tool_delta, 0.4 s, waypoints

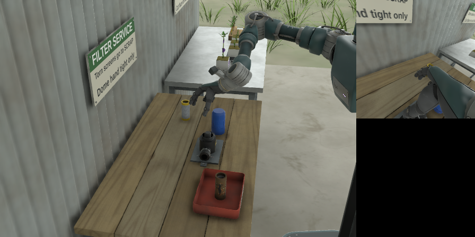R 67 728 1377, -46 86 -21, -42 0 91, 88, tips 15 -5 125, 24 98 125, 6 98 125, -10 41 66, -22 39 59. Camera 898, -1 49 87, 100 2 0

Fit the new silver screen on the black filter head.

R460662484483502529501t501500499i500500500m500500500r500500500l501500499
